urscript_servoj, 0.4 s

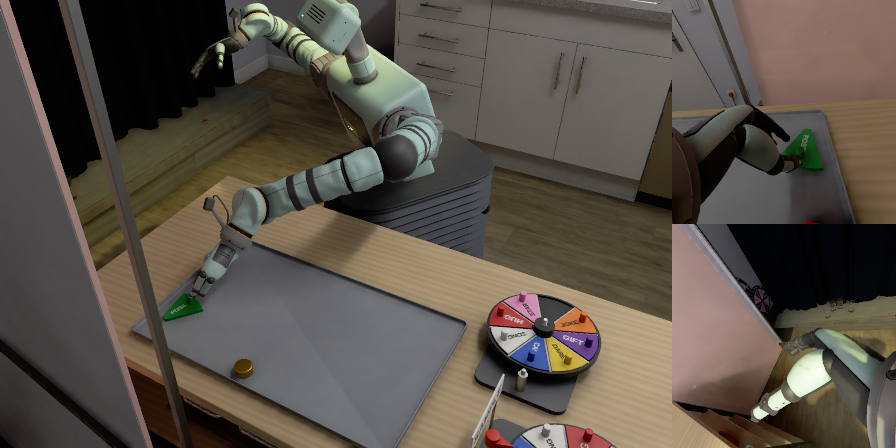R joints 4 91 58 140 -127 90 -67, 470 -287 211, 61 68 -42, 58 -74 -34, 81, tips 13 -10 103, 18 89 104, 3 90 105. L joints -51 136 60 86 77 -51 139, 703 394 51, 51 -30 -81, -50 -87 0, 14, tips 12 -21 105, 13 -58 106, 6 -37 62. Torso joints 88. Base. Camera 824 1358 881, -33 -74 -59, -91 42 -2
servoj([0.0686, 1.5857, 1.0054, 2.4458, -2.2109, 1.5748, -1.1688]) # right
rq_move(0) # right
set_thumb([0.013, -0.010, 0.103]) # right
set_index([0.018, 0.089, 0.104]) # right
set_middle([0.003, 0.090, 0.105]) # right
servoj([-0.8951, 2.3750, 1.0470, 1.5007, 1.3401, -0.8845, 2.4326]) # left
rq_move(211) # left
set_thumb([0.012, -0.021, 0.105]) # left
set_index([0.013, -0.058, 0.106]) # left
set_middle([0.006, -0.037, 0.062]) # left
set_torso([0.088])
set_base([0.000, 0.000, 0.0000])

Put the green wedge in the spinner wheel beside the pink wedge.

servoj([-0.9000, 2.3790, 1.0450, 1.4951, 1.3362, -0.8774, 2.4334]) # left
rq_move(210) # left
set_thumb([0.013, -0.022, 0.105]) # left
set_middle([0.005, -0.037, 0.062]) # left
set_base([0.000, 0.000, 0.0003])
